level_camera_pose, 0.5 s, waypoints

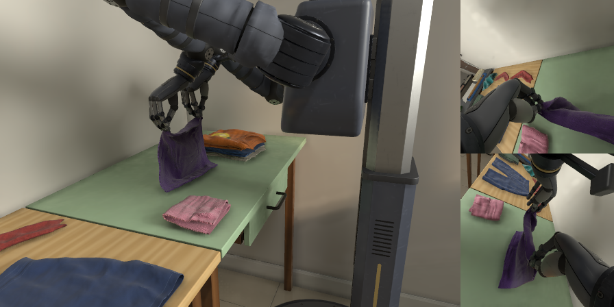R -112 203 1050, 0 100 -1, -75 -1 -66, 0, tips 18 41 124, 23 52 126, 8 52 126, -12 47 122, -28 49 109. L -182 203 889, 1 100 0, 95 0 31, 0, tips 15 -50 121, 23 -59 126, 3 -53 125, -12 -48 122, -28 -50 109. Base. Camera 1201, -1 31 95, 100 4 0
R472551512500600499425499434000t500500500i500500500m500500500r500500500l500500500 L454551472501600500595500531000t500500500i500500500m500500500r500500500l500500500 B500500500

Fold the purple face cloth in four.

R462558517500600499425499434000t503541474i495474486m497487493 L444558477500600500595500531000t506472481i497526488m501510494
